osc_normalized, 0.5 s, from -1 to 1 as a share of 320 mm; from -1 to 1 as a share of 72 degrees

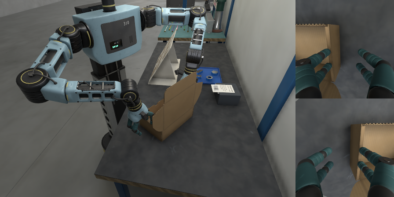R 428 -161 875, 1 20 -98, 1 98 20, 58, tips 19 -35 131, 19 39 131, -19 38 131, -19 -35 131. L 431 144 875, 0 -20 -98, 1 98 -20, 58, tips 19 36 131, 19 -39 130, -19 -39 130, -19 35 131. Base. Camera 844 -472 1435, -60 51 -62, 68 73 -6

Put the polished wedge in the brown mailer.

[-0.005, -0.294, 0.121, -0.061, -0.001, 0.006, 0.34, 0.000, 0.017, -0.003, 0.000, -0.025, -0.006, 0.000, -0.024, -0.004, 0.000, 0.025, -0.006, -0.112, 0.289, 0.145, 0.028, 0.025, 0.291, 0.17, 0.000, -0.009, 0.000, 0.000, 0.002, -0.002, 0.000, 0.008, 0.003, 0.000, -0.004, 0.003, 0.000, 0.000, 0.000]
